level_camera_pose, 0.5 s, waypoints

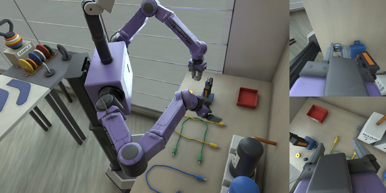R 214 813 628, 68 71 16, 23 0 -97, 94. L 193 885 960, 0 100 0, 73 1 -68, 28. Base. Camera 1838, -10 72 69, 99 14 0
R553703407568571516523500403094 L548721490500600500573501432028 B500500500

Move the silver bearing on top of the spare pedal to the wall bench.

L548740490500600500557500418010 B501500500
